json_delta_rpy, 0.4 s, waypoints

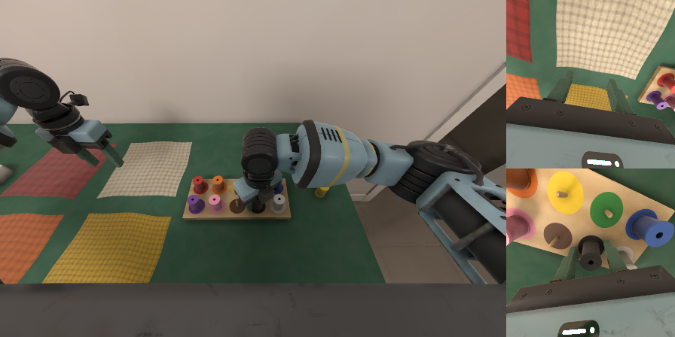R 423 -11 37, 0 1 -100, 55 -84 -1, 45. L 495 400 131, 0 1 -100, -3 -100 -1, 59. Base. Head 0 52. Camera 198 0 480, 62 0 -79, 0 -100 0

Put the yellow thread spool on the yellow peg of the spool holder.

{"right": {"position": {"x": 1.0, "y": -4.3, "z": 50.6}, "rotation": {"roll": -0.2, "pitch": 0.0, "yaw": -0.2}}, "base": {"forward": -0.2, "left": 0.0, "turn_left": 0.0}}
